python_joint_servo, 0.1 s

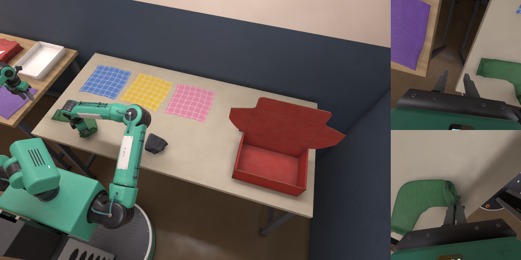R joints 111 -6 -101 93 110 -74 133, 442 183 878, 1 5 -100, -63 -77 -4, 5. L joints 117 79 -102 93 96 -105 23, 510 569 948, -1 -1 -100, 14 -99 1, 39. Torso joints 464. Base. Camera -66 -609 2019, 52 16 -84, 30 -95 1
right.servo_j([1.939, -0.096, -1.757, 1.616, 1.920, -1.298, 2.324])
right.gripper.move(0.005)
left.servo_j([2.046, 1.381, -1.776, 1.631, 1.683, -1.826, 0.396])
left.gripper.move(0.039)
torso.move(0.464)
base.move(0.000, 0.000, 0.000)

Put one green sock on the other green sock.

right.servo_j([1.941, -0.113, -1.724, 1.568, 1.925, -1.315, 2.253])
right.gripper.move(0.003)
